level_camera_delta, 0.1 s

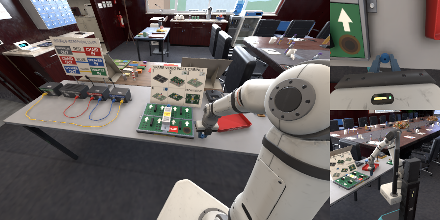R 230 593 360, 1 100 0, 100 -1 0, 27. Base. Camera 1428, 0 71 70, 100 0 0

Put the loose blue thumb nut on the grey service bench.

R500505500500508500473 B500500500
